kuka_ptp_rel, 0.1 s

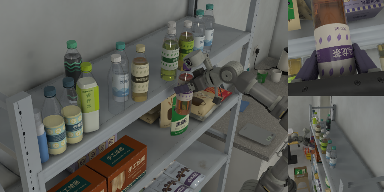R joints -7 -26 -6 96 0 52 -3, 399 -3 1776, 84 5 -55, -6 100 0, 68. Torso joints 423. Camera -264 1122 2520, 52 -68 -52, -79 -62 3

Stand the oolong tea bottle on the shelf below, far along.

PTP_REL {A1 0.54, A2 -0.87, A3 -0.12, A4 4.75, A5 -0.39, A6 -4.03, A7 0.06}
GRIP(57.8)
